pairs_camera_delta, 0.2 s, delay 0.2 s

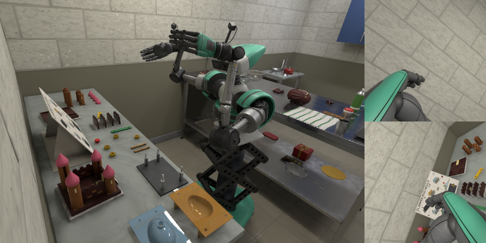R -155 -365 1079, -32 44 -84, -91 10 40, 96, tips 15 -12 123, 21 106 124, 4 106 125, -13 107 122, -28 104 102. L -9 -307 786, -92 -18 36, 37 -1 93, 96, tips 15 12 123, 21 -106 124, 4 -106 125, -13 -107 122, -28 -104 102. Base. Camera 658, 7 -89 -45

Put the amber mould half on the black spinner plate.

R: position x=+2 y=-2 z=+0 rotation rx=+0.0 ry=-0.1 rz=+0.1 | L: position x=+1 y=-2 z=+0 | base forward=+2 left=-1 turn_left=+1.7
